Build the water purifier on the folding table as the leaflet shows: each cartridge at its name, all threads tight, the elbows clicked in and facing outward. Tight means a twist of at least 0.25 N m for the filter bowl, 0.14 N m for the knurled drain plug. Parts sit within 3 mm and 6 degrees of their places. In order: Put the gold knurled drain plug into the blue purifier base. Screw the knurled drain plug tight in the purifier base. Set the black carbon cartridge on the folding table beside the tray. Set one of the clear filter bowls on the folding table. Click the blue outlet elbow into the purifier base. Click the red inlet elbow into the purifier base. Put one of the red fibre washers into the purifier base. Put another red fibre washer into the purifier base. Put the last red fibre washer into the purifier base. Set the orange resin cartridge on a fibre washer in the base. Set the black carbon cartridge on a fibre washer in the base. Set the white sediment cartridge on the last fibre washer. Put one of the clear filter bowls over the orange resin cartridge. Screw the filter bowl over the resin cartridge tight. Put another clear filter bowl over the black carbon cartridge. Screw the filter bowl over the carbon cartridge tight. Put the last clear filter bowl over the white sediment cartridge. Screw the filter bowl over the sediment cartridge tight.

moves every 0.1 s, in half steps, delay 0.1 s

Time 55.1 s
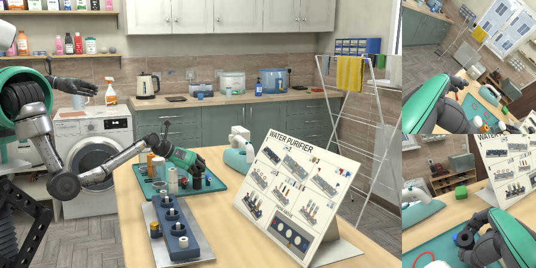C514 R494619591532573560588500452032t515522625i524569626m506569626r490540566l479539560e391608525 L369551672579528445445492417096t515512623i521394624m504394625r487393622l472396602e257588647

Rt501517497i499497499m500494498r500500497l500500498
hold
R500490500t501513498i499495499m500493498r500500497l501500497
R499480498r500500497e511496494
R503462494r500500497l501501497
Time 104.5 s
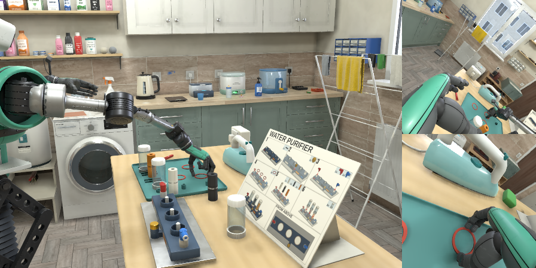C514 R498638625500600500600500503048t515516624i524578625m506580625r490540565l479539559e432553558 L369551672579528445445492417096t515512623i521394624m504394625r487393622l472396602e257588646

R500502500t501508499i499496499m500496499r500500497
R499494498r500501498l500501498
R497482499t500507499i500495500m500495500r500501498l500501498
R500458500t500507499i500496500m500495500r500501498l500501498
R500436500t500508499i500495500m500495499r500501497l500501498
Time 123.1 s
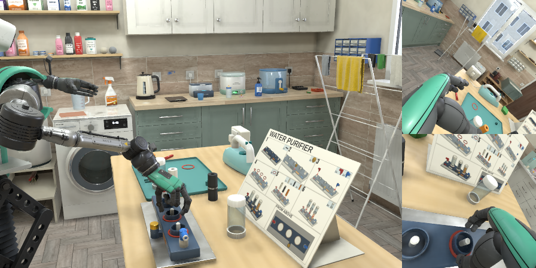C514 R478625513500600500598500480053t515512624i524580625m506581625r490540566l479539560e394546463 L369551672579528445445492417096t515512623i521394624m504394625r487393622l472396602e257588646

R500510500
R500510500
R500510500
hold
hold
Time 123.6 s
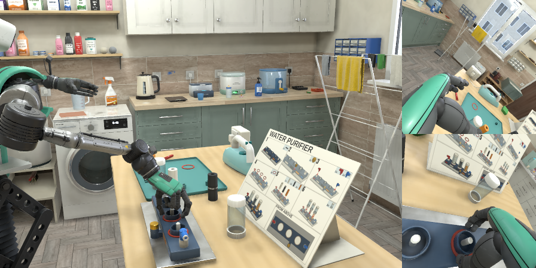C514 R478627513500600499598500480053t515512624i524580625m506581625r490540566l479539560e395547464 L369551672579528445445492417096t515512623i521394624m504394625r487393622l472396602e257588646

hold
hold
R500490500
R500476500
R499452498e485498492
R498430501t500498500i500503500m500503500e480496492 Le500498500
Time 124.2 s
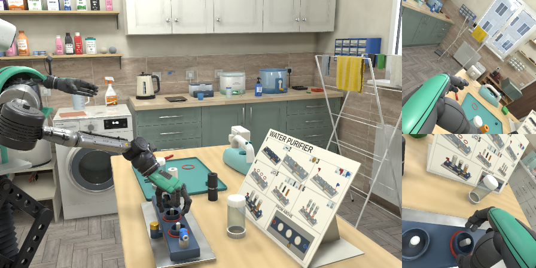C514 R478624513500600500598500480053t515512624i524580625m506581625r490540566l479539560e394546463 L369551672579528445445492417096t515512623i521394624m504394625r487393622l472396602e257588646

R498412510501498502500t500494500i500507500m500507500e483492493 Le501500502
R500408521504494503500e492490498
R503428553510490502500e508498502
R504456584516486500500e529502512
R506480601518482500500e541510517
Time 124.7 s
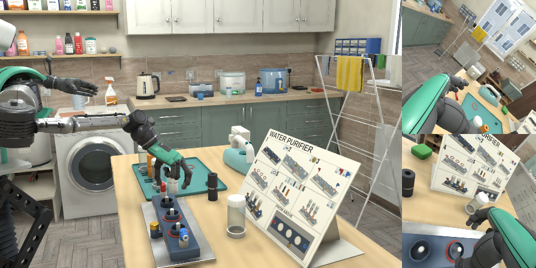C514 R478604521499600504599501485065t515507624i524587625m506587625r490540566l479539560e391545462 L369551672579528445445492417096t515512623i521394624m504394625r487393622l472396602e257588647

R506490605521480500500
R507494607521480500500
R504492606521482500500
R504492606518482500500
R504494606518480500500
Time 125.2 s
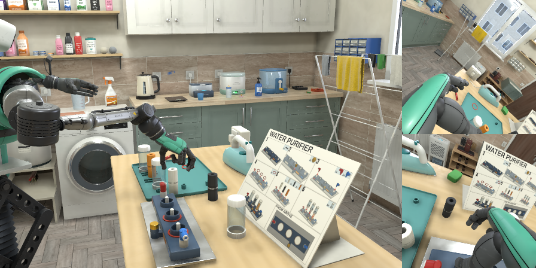C514 R479602549497598521600503502065t515507624i524587625m506588625r490540566l479539560e403546468 L369551672579528445445492417096t515512623i521394624m504394625r487393622l472396602e257588647

R505496608515480499500e554502542
R505498608512482498500
R507498607510482497500
R505502608508480498500
R505504608503480496500
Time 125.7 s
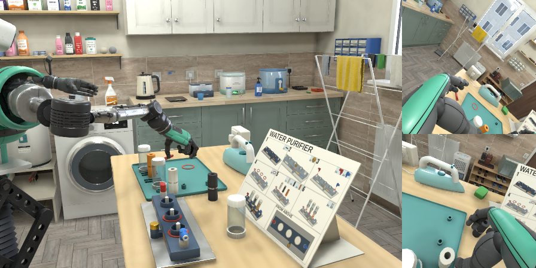C514 R480601577493595531598501520065t515507624i524587625m506588625r490540566l479539560e419544480 L369551672579528445445492417096t515512623i521394624m504394625r487393622l472396602e257588647

R504504609500482496500
R504506609497482495500
R505508611494482494500
R506510610490480494500
R505510611487480493500e536482615
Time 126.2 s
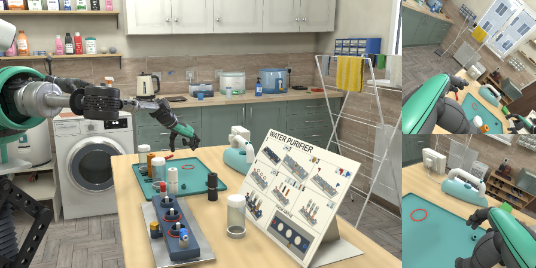C514 R482603606491596527593499537065t515507624i524587625m506588625r490540566l479539560e433540502 L369551672579528445445492417096t515512623i521394624m504394625r487393622l472396602e257588647

R505512611486482491500
R505512613484482488500
R503516612483482489500
R505516611483482489500
R505520608484482491500
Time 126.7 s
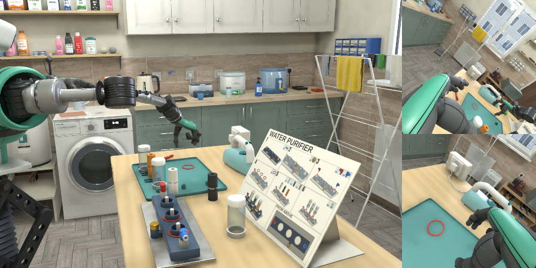C514 R483607635494599512585498553065t515507624i524587625m506588625r490540566l479539560e439537533 L369551672579528445445492417096t515512623i521394624m504394625r487393622l472396602e257588647

R505530604484482491500
R501554583486486491500e458536617
R500580556492492493500e457550593
R502588526495496496500e464554560
R504582507e470552537
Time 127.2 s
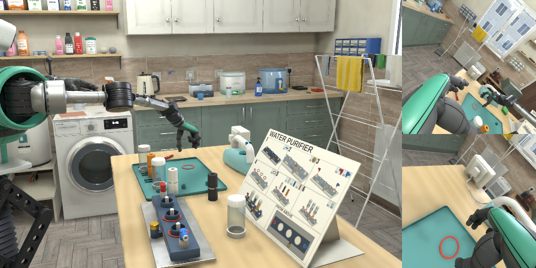C514 R483620656499600500578501563066t515507624i524587625m506588625r490540566l479539560e431545565 L369551672579528445445492417096t515512623i521394624m504394625r487393622l472396602e257588647

R505560497
R503538496
R501518497
hold
hold
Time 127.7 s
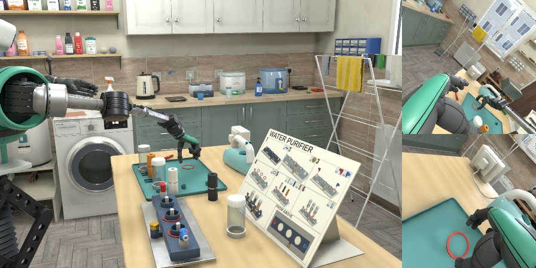C514 R484631656500600500578500563066t515507624i524587625m506588625r490540566l479539560e426554571 L369551672579528445445492417096t515512623i521394624m504394625r487393622l472396602e257588647

hold
R499506498
R498516496
R496524497
R499526498
R499524498
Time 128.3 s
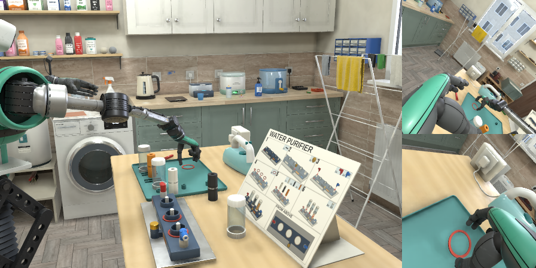C514 R483634655500600499578500563066t515507624i524587625m506588625r490540566l479539560e425555571 L369551672579528445445492417096t515512623i521394624m504394625r487393622l472396602e257588647

R500520500t500505500i500496500m500497500
Rt500507500i500494500m500495500
R500504500500498500500i500494500m500495500
Rt500505500i500494500m500495500
R497502499500500500500t500504500i500495500m500495500
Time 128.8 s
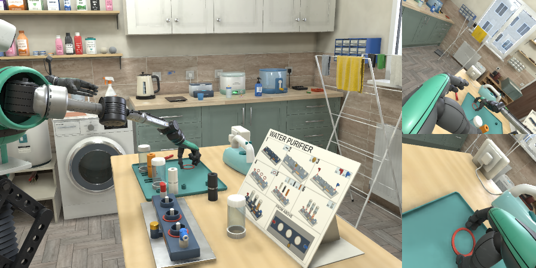C514 R484638655500600500577500564056t515513624i524582625m506585625r490540566l479539560e423559573 L369551672579528445445492417096t515512623i521394624m504394625r487393622l472396602e257588647

Rt500504500i500495500
Rt501504500i500501500m500495500
R500502500t501499500m500495500
hold
R500502500500502500500t501504500i500497500m500499500l500500499
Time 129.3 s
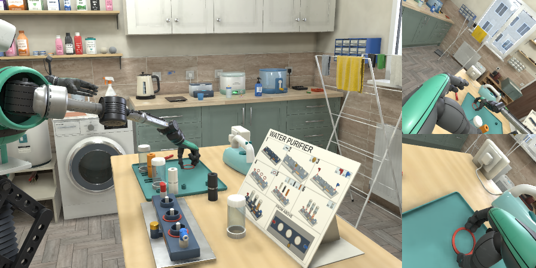C514 R483638655500600500577500564049t514515624i524579625m506579625r490540566l479539560e423558572 L369551672579528445445492417096t515512623i521394624m504394625r487393622l472396602e257588647

Rt501509500i500495500m500499500r500500498l500501498
Ri500496500r500500497l501500497
Ri500496500m500497499r500500497l501500497
R500502500t501507499i500496500m500495499r500500497l501500498
R500494500t500507499i499496500r500500497l500501498
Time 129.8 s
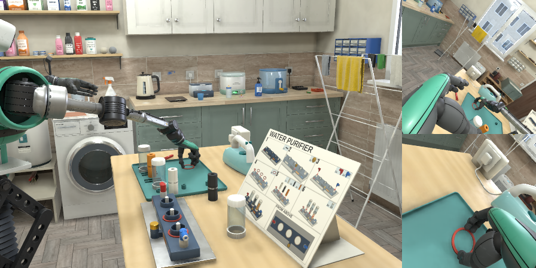C514 R483638655500600500578500563042t515520624i524576625m506578625r490540563l479539557e423558572 L369551672579528445445492417096t515512623i521394624m504394625r487393622l472396602e257588647

R500482500t500508499i499496500m500494499l500501498
R500456500t501509498i499496499r500501497l500501498
R499432498t501510498i500495499m500494499l500501498
R499410498r500501498l500501498e530440471
R498400496r500501498l500501498e526438468
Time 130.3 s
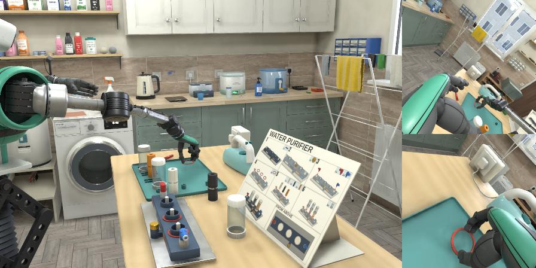C514 R483630656501600500578500563040t515520624i523574625m506577625r490541559l478541553e427552569 L369551672579528445445492417096t515512623i521394624m504394625r487393622l472396602e257588647

R498394488501502502500e527436461
R496398475505504504500r500501498
R496418446508510507500
R493442418511514508500
R491466398514518509500
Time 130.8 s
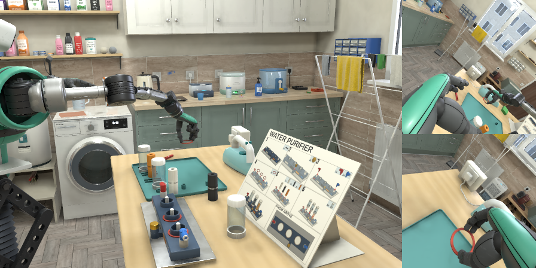C514 R483605650499600503580499560040t515520624i524574625m506577625r490542556l478542551e435537555 L369551672579528445445492417096t515512623i521394624m504394625r487393622l472396602e257588647

R492484391516520509500
R491492389517522511500e507498372
R492494391517520511500e495502376
R490496392515520510500
R489496390512522510500
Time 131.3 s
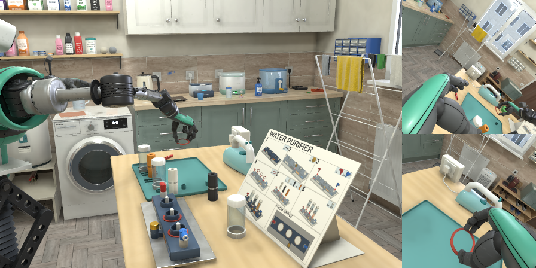C514 R481599624494598519590497544040t515520624i524574625m506577625r490542556l478542551e438535522 L369551672579528445445492417096t515512623i521394624m504394625r487393622l472396602e257588647

R489500390506522508500
R491502389504520507500
R492504391501520506500
R490506392498522505500
R488508393495522503500
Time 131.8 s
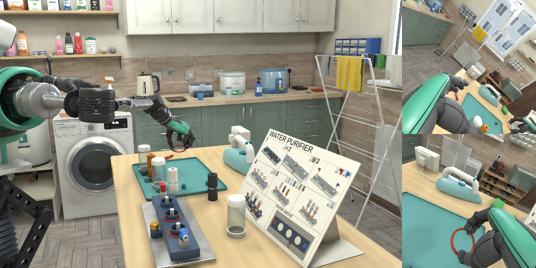C514 R478599596493596527596500526040t515520624i524574625m506577625r490542556l478542551e430541495 L369551672579528445445492417096t515512623i521394624m504394625r487393622l472396602e257588647

R488512393492520502500
R491514394487520500500
R491516394484522500500e449522450
R489518395482522500500
R490518396480520501500
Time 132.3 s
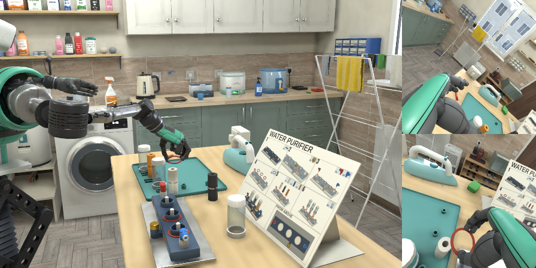C514 R475601568497598520600501507040t515520624i524574625m506577625r490542556l478542551e416546478 L369551672579528445445492417096t515512623i521394624m504394625r487393622l472396602e257588647

R490518396478520501500
R491520398479520500500
R491532407482520500500e458504472
R493544422484516500500
R496556454488510499500
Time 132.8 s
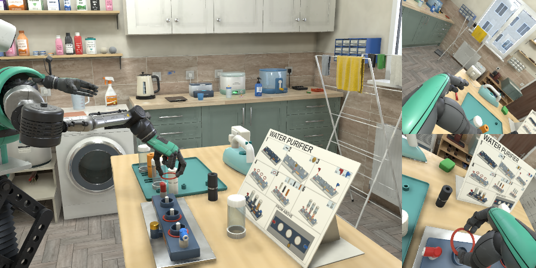C514 R473607541500600505599501489040t515520624i524574625m506577625r490542556l478542551e404547468 L369551672579528445445492417096t515512623i521394624m504394625r487393622l472396602e257588647

R500562482
R501552497
R500534500
R500514500
hold
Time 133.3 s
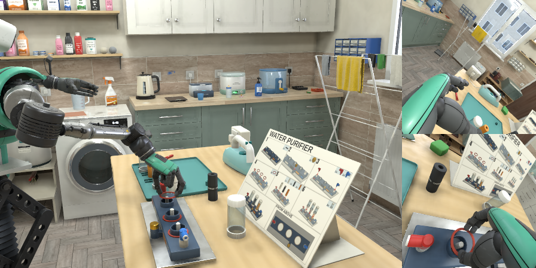C514 R472620535500600499599500484040t515520624i524574625m506577625r490542556l478542551e404547469 L369551672579528445445492417096t515512623i521394624m504394625r487393622l472396602e257588647

hold
hold
R497504499503500501500
R494508497507500501500
R494512497507500501500
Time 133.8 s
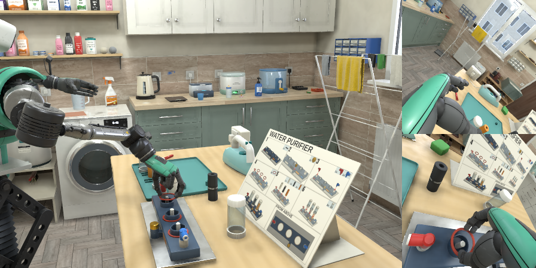C514 R472621535500600501599500484040t515520624i524574625m506577625r490542556l478542551e404547469 L369551672579528445445492417096t515512623i521394624m504394625r487393622l472396602e257588647

R495514498e490508494
R497514499503500501500
R500512500i499496499r499501500
R500510500t501506499i499498500m500497499r500500501l501499501
Rt501498500i500503500m500501500r500498506l500500503
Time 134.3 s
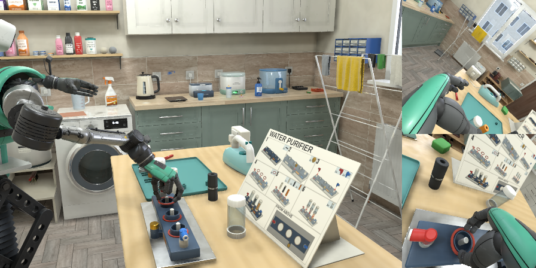C514 R471624535499600504599501485040t515520624i524574625m506577625r490542556l478542551e403548468 L369551672579528445445492417096t515512623i521394624m504394625r487393622l472396602e257588647

Rt500493500i500506500m500504500l501498507
Rt500492500i500507500m500504500r500499507
Ri500504500l500499504
Rt500498500r500500502
Rr500500502l500500501
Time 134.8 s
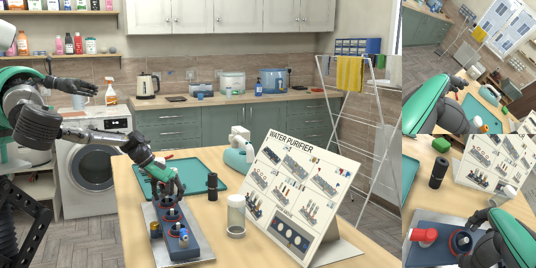C514 R471625535499600504599501485053t515513624i524581625m506581625r490540565l478540559e403548468 L369551672579528445445492417096t515512623i521394624m504394625r487393622l472396602e257588647

R500500500r500500501
R500502500
R500504500
R500508500
R500510500
R500510500
R500508500
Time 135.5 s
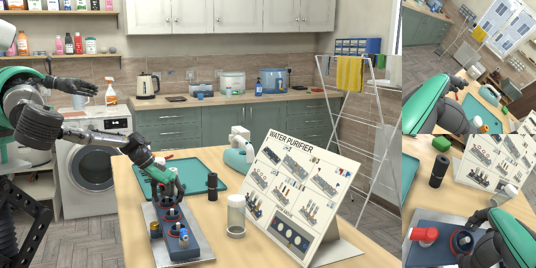C514 R471627535499600504599501484053t515513624i524581625m506581625r490540566l479539559e403548468 L369551672579528445445492417096t515512623i521394624m504394625r487393622l472396602e257588647

R500506500
hold
hold
hold
R500488500
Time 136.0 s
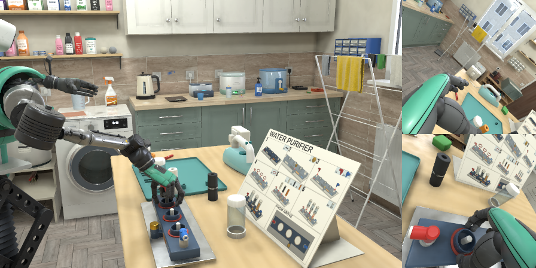C514 R471628535499600504599501485053t515513624i524581625m506581625r490540566l479539559e404548469 L369551672579528445445492417096t515512623i521394624m504394625r487393622l472396602e257588647

R500474500
R500454500
R498436505502500499500t500503500i500497500m500497500
R499430528510502497500t501505500i500498500m500498500e491504496
R500436556519502497500t501516499i499493500m500493499r500500498l500500498e504512503
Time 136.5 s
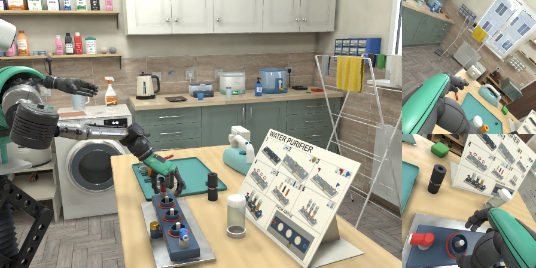C514 R471617536500600505599501484050t515514624i524579625m506579625r490540566l479539559e401547467 L369551672579528445445492417096t515512623i521394624m504394625r487393622l472396602e257588647

R502450580528502497500t500504500i500498500m500498500r499500500l500499500e518516513
R502464594533502494500t500496500i500501500m500500501r500500501
R501470599535502493500m500502501
R499474600535502493500
R498472598534502496500
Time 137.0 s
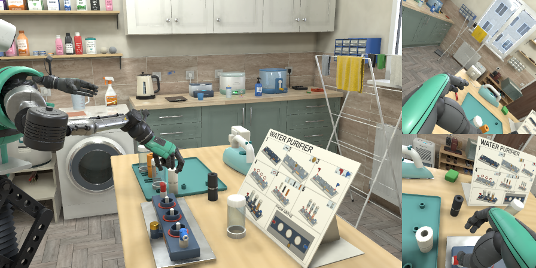C514 R472606559505595531598500482046t515516624i523578625m506577626r490540566l478538559e406549470 L369551672579528445445492417096t515512623i521394624m504394625r487393622l472396602e257588647

R493474599533502494500
R489476599531502495500
R481478601527502495500
R473480598522502495500
R466482597519502497500
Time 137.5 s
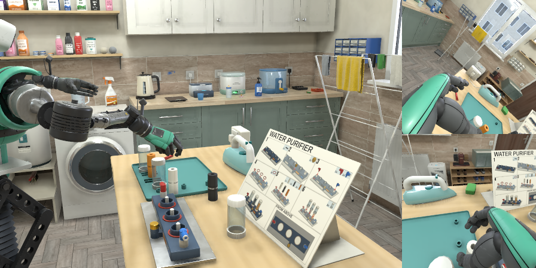C514 R469600586510583555598501481047t515516624i523578625m506577626r490540566l478538559e419547480 L369551672579528445445492417096t515512623i521394624m504394625r487393622l472396602e257588647

R458486595514502497500
R451488592512504496500
R444490591510504497500
R441492590506502499500
R440496588506502499500
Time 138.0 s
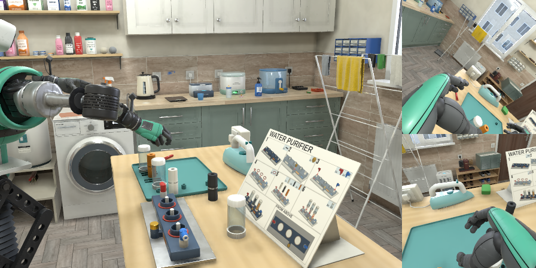C514 R457596611514576564598500478047t515516624i523578625m506577626r490540566l478538559e433539501 L369551672579528445445492417096t515512623i521394624m504394625r487393622l472396602e257588647

R444504582e524494605
R463528558504502500500e514516574
R481552528e507526546
R495550507e502522521
R498534501e500520509
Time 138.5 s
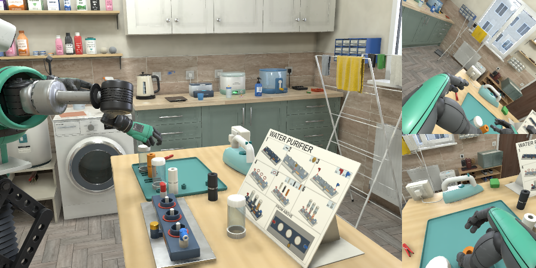C514 R447603626515573566597501477047t515516624i523578625m506577626r490540566l478538559e439539524 L369551672579528445445492417096t515512623i521394624m504394625r487393622l472396602e257588647

R500512500e500510500
R499506498
hold
hold
R499506498
